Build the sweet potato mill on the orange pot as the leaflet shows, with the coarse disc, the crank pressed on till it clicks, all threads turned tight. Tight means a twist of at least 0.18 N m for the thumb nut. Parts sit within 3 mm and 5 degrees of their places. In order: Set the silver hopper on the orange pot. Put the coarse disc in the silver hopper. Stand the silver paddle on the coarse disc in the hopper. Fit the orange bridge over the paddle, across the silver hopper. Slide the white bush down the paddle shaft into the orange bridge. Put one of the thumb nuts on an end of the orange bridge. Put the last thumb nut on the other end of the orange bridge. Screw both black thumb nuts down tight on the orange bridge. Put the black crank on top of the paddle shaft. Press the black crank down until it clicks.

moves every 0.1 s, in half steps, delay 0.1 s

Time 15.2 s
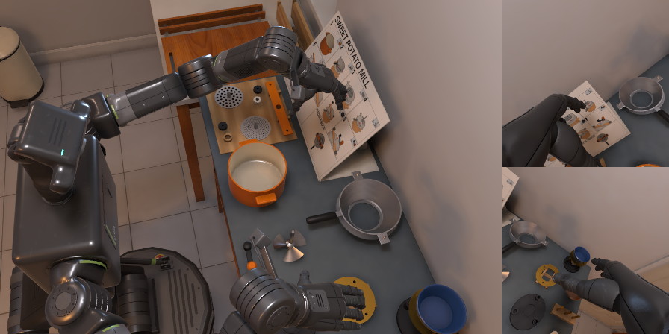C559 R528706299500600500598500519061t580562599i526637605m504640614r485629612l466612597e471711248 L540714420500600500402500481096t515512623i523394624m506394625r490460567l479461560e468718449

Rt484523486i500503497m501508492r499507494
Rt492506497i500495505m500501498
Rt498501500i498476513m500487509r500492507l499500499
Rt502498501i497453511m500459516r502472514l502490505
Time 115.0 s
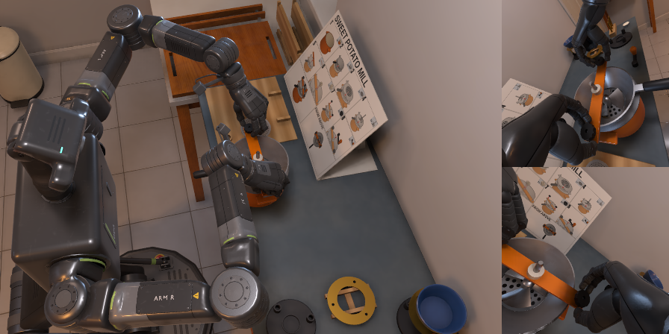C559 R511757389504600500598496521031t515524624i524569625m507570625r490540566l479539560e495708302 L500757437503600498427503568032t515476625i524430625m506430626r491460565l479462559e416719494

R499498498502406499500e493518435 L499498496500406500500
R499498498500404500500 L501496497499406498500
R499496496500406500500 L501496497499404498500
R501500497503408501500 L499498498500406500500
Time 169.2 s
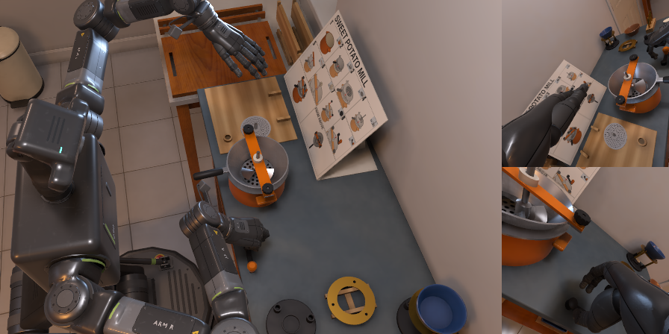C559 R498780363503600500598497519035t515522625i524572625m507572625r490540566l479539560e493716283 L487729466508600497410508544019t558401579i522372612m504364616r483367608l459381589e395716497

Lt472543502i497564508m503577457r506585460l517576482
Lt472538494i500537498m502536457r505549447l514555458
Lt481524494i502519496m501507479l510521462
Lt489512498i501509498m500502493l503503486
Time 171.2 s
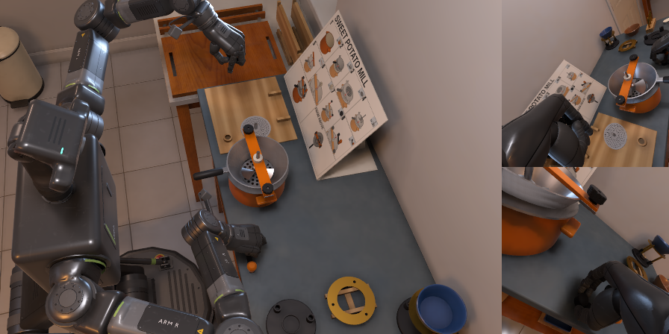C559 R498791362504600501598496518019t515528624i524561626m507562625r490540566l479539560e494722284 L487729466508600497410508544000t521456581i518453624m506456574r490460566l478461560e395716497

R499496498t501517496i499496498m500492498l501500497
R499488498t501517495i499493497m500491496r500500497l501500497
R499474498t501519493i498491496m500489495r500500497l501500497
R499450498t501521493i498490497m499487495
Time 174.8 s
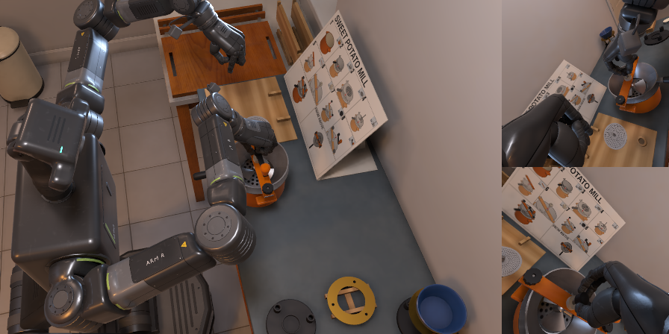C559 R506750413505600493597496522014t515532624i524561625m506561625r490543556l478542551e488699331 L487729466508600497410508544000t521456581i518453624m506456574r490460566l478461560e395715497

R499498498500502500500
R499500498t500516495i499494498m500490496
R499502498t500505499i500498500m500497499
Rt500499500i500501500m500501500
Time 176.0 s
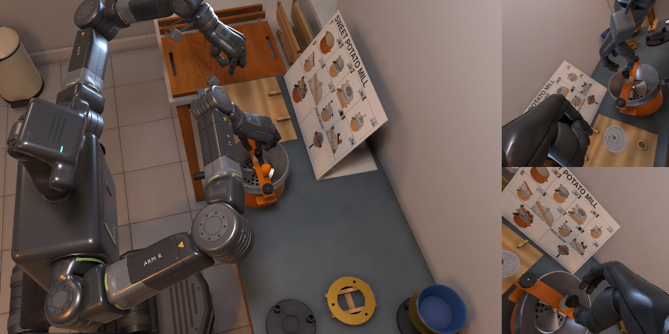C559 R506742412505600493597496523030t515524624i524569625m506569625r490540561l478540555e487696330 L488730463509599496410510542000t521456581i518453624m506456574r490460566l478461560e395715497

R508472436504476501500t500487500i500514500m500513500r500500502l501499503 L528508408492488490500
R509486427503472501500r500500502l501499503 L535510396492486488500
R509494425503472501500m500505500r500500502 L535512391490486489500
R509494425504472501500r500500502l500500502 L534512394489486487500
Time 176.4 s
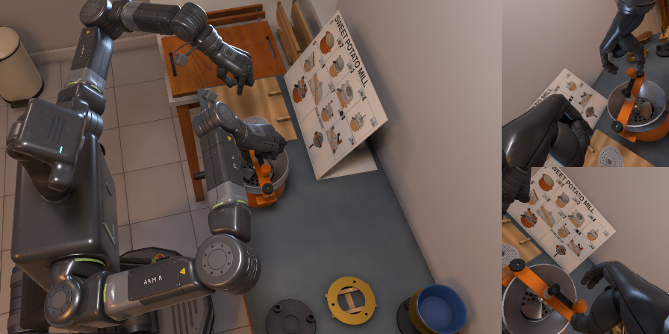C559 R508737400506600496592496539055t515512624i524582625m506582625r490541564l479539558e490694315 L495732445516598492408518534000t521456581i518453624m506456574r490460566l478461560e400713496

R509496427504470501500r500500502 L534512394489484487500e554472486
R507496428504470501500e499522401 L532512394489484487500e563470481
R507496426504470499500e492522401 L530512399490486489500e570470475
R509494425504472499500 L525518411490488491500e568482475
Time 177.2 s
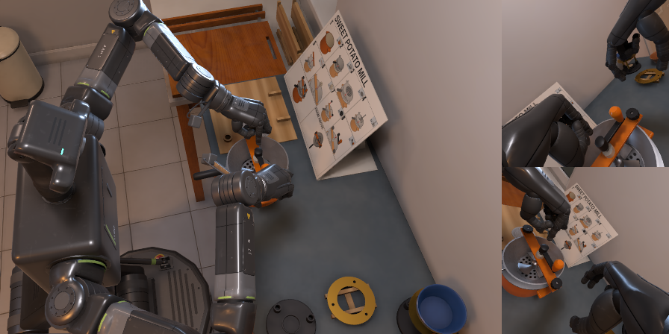C559 R512736372506600504570493571057t515511624i524583625m506583625r490541566l479539560e488704276 L506741414530594485407532518000t521456581i518453624m506456574r490460566l478461560e422706490

R506496443502478499500
R504496461502484499500 L497504499500498500500
R502498480
hold
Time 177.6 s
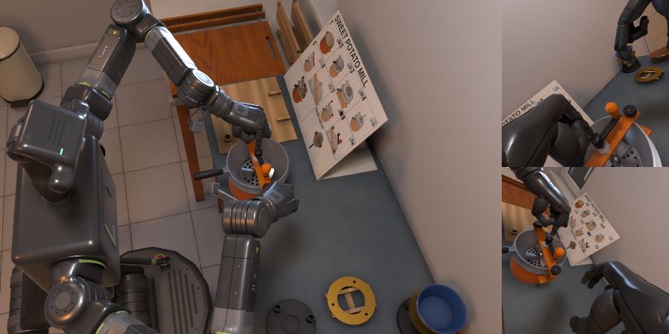C559 R513736362506600507559491580057t515511624i524583625m506583625r490541566l479539560e483709264 L506744413530594485407532517000t521456581i518453624m506456574r490460566l478461560e423708490

L498498501
hold
R497498499
hold
hold
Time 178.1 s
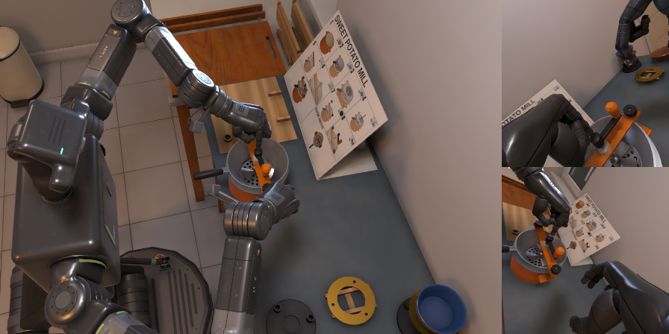C559 R513736362505600507559491580057t515511624i524583625m506583625r490541566l479539560e483710263 L506744414530594485407532517000t521456581i518453624m506456574r490460566l478461560e423708490

R495498497 L498498501
L499498503
R497498499
hold
hold
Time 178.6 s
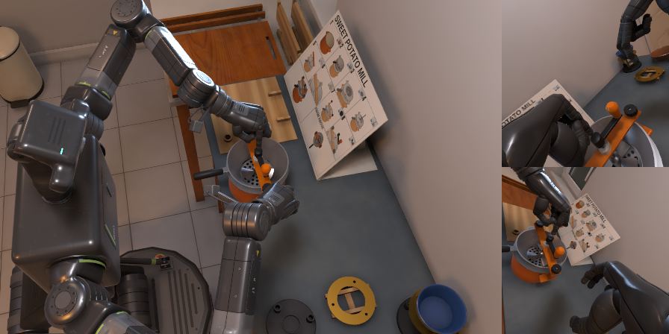C559 R513736361505600507559491580057t515511624i524583625m506583625r490541566l479539560e483710263 L506744414530594485407532517000t521456581i518453624m506456574r490460566l478461560e423708490

hold
L497504497
L495512497
L495516497
L497516499
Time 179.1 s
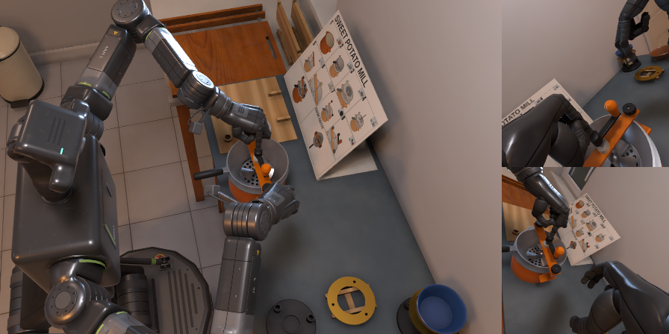C559 R513736361505600507559491580057t515511624i524583625m506583625r490541566l479539560e483710263 L506746414530594485407532517000t521456581i518453624m506456574r490460566l478461560e423708490

L497514499
L497516499
L497522499
L500528500i499498500
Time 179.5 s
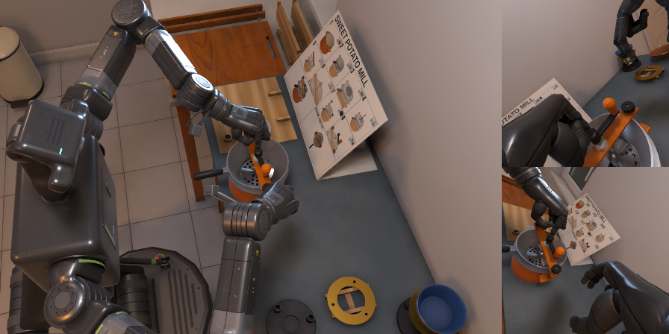C559 R513736361505600507559491580057t515511624i524583625m506583625r490541566l479539560e483710263 L506747414531594485407533517000t521456581i518453624m506456574r490460566l478461560e423710490

L500534500
L500538500i499498501
Li499497501
hold
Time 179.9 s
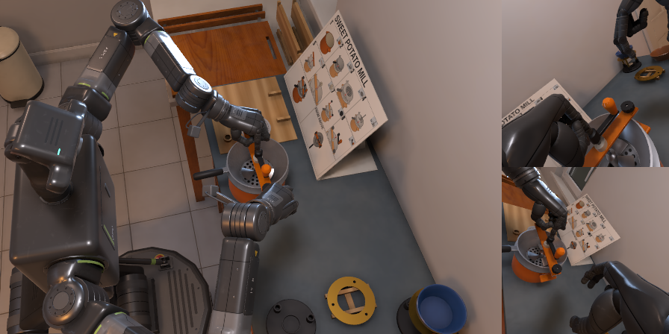C559 R512736361506600507559491580057t515511624i524583625m506583625r490541566l479539560e483710263 L505748414533593485408535517000t521456581i517452624m506456574r490460566l478461560e423711491

L503528501
L504518501
L506504500
L504488501i499500500
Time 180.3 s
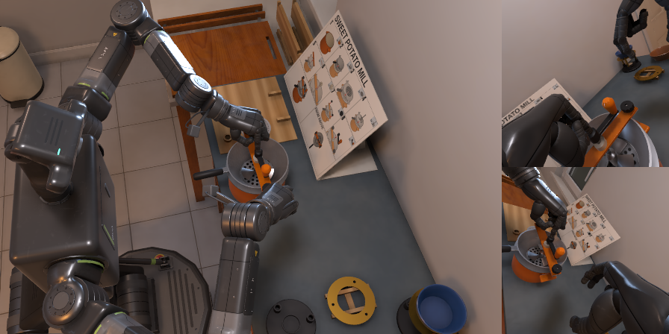C559 R512736361506600507559491580057t515511624i524583625m506583625r490541566l479539560e483710263 L505748414532594485408534517000t521456581i517451625m506456574r490460566l478461560e423711491

L504480501i500499500
L503474501i500499500
Li500501500
Li500498501
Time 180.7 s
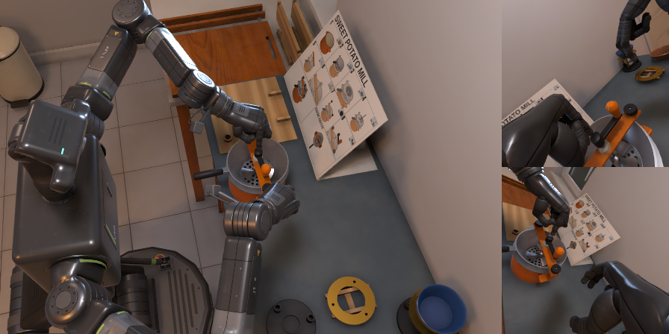C559 R513736362505600507559491580057t515511624i524583625m506583625r490541566l479539560e483710263 L506745414530594485407532517000t521456581i517454624m506456574r490460566l478461560e423709490

Li500498501
L497496499
hold
L497490499
L497480499
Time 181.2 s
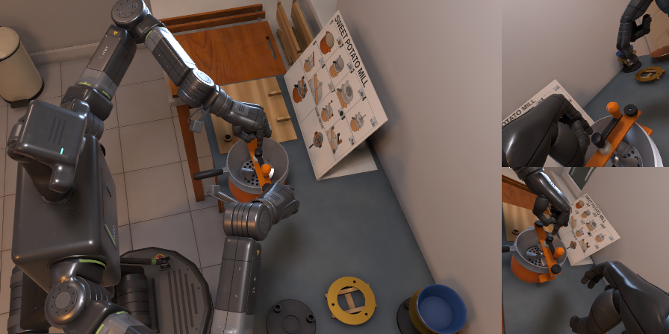C559 R513736362505600507559491580057t515511624i524583625m506583625r490541566l479539560e483710263 L506744414530594485407532517000t521456581i517452625m506456574r490460566l478461560e423709490

L495464510e485482501
L489450531
L483450563
L474466593
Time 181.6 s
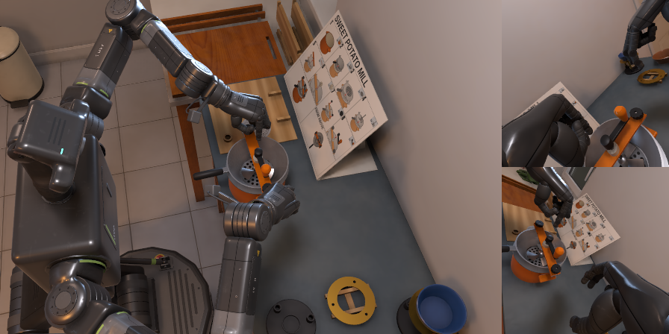C559 R513736361505600507559491580057t515511624i524583625m506583625r490541566l479539560e483710263 L505737418530594485407532517000t521456581i517452625m506456574r490460566l478461560e420706491

L470482611
L470488618
L472488613
L475490601
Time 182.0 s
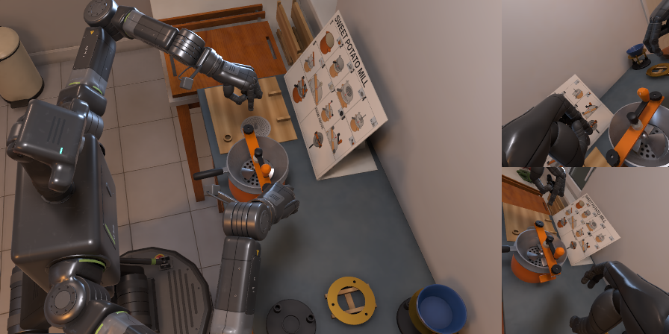C559 R513736362505600507559491580057t515511624i524583625m506583625r490541566l479539560e483710263 L500733440530594485407533517000t521456581i517452625m506456574r490460566l478461560e403713496

L478492579
L484494554
L492494528
L497496511
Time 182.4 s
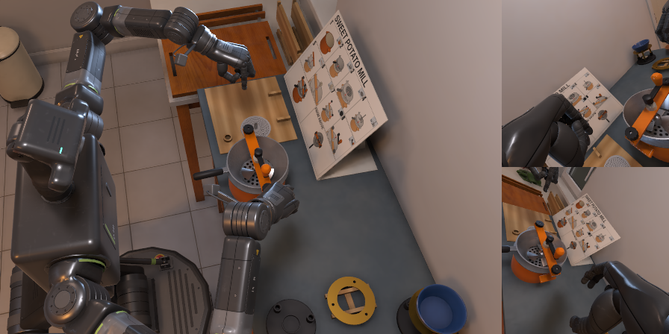C559 R513736362505600507559491580057t515511624i524583625m506583625r490541566l479539560e483710263 L496732454530594485407533517000t521456581i517452625m506456574r490460566l478461560e392719497

hold
hold
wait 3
L501500496
hold
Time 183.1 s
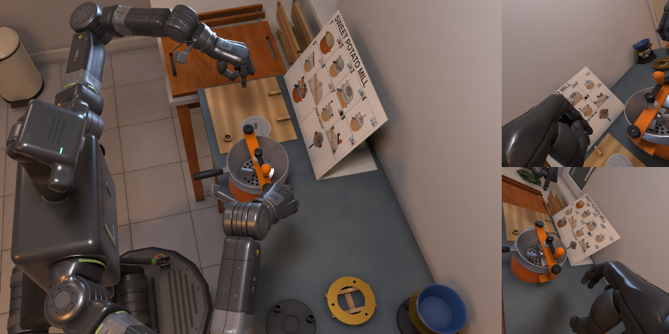C559 R513736362505600507559491580057t515511624i524583625m506583625r490541566l479539560e483710263 L496732456530594485407532517000t521456581i517452625m506456574r490460566l478461560e391719497

L499498496
hold
hold
hold
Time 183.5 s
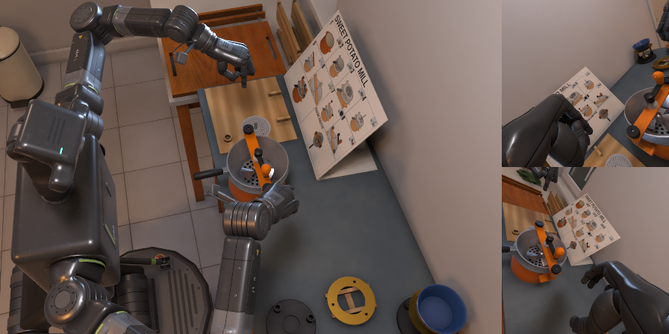C559 R513736362505600507559491580057t515511624i524583625m506583625r490541566l479539560e483710263 L496732455530594485407532517000t521456581i517452625m506456574r490460566l478461560e391719497

hold
hold
hold
hold
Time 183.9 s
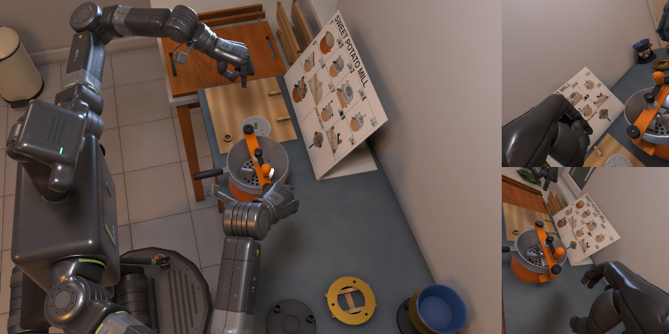C559 R513736362505600507559491580057t515511624i524583625m506583625r490541566l479539560e483710263 L496732455530594485407532517000t521456581i517452625m506456574r490460566l478461560e391719497

done
